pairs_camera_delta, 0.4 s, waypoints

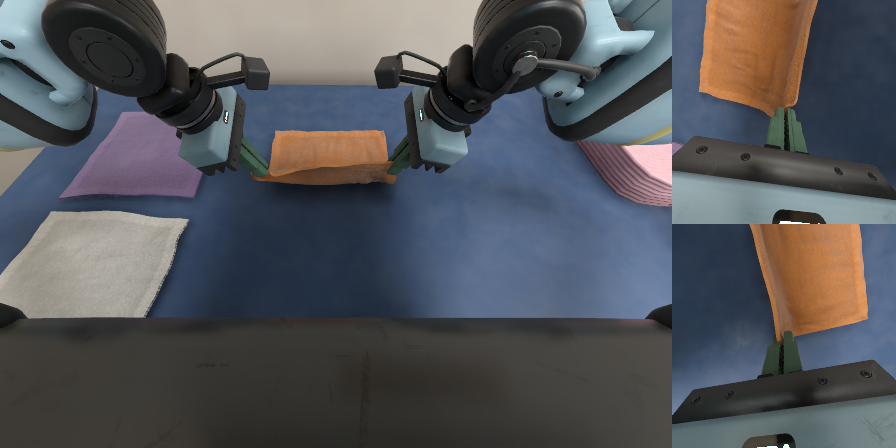R 100 -100 380, -27 31 91, 1 -95 32, 3. L -130 -96 378, 27 30 92, 4 95 -32, 3. Base. Head 0 61. Camera 376, 0 -48 -88

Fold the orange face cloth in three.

R: position x=+0 y=+29 z=+3 rotation rx=-1.8 ry=+1.0 rz=-0.6 grip=-1 | L: position x=+0 y=+29 z=+3 rotation rx=-2.4 ry=-1.1 rz=+1.0 grip=-3 | base forward=+0 left=+0 turn_left=+0.0
